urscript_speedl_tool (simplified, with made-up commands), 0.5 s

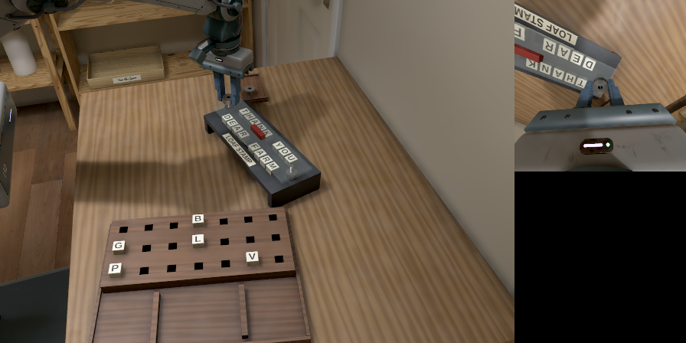R -80 610 912, 0 100 0, -87 0 49, 27. Camera 697, -2 68 73, 100 2 0

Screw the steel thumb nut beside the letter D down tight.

speedl(in_tool([0.000, 0.000, 0.000, 0.01, -0.01, 0.01]), a=5)
rq_move(156)
